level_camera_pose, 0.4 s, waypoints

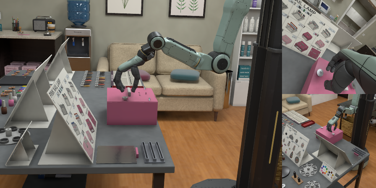R -51 411 1527, 0 100 0, -99 0 13, 33, tips 12 28 147, 26 76 148, 5 83 150, -16 81 145. Base. Camera 577, 1 27 96, 100 -4 0
R487603632500600500401500513033t500500500i500500500m500500500r500500500 B500500500

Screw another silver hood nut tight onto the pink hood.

R499603671500600500401500483040t506499501i501508501m500503500r500505500
